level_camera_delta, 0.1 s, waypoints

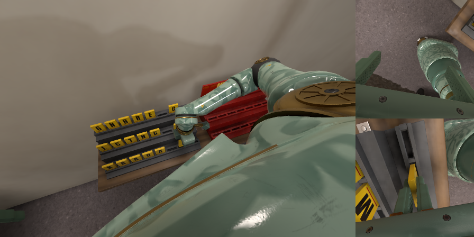R 29 575 258, 0 100 0, 32 0 -95, 8. L -427 384 -57, 0 100 0, 79 0 62, 110. Base. Head -38 56. Camera 1454, 0 83 56, 100 0 0

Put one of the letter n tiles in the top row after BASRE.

R501482498500500501492 L500499500500500500500 B500500500
